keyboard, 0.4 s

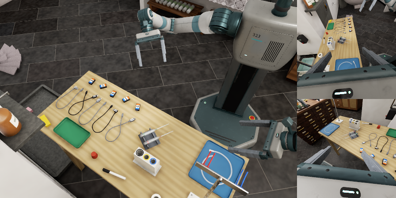R 2 887 896, 14 62 -77, -96 26 3, 128. L 339 822 406, -68 61 41, 52 1 85, 128. Camera 1133, -2 81 59, 100 2 0

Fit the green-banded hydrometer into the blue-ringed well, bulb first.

R> d3 f3 s12 x42
